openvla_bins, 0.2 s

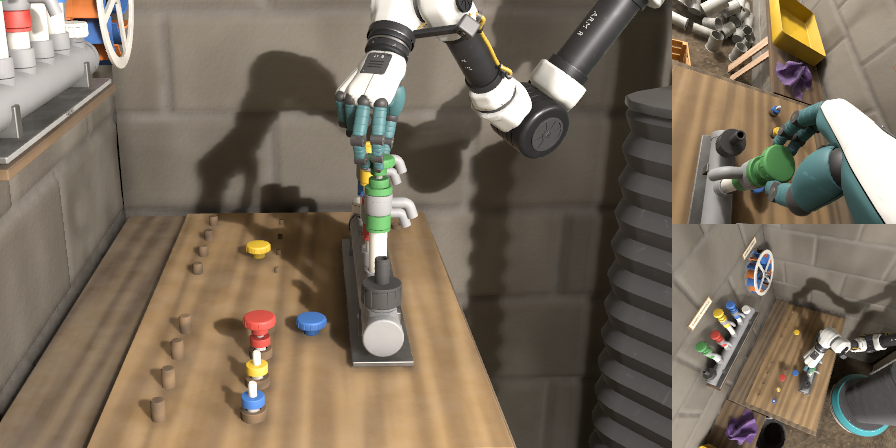R 56 -88 1127, -3 96 29, -40 26 -88, 33, tips 13 21 124, 24 69 125, 5 69 124, -10 43 56, -22 41 51. Base. Camera 552, 0 -94 -33

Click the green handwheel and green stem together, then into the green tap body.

128 125 127 128 128 128 49 128 125 130 128 129 129 128 130 129 128 128 128 128 128 128 128 128 128
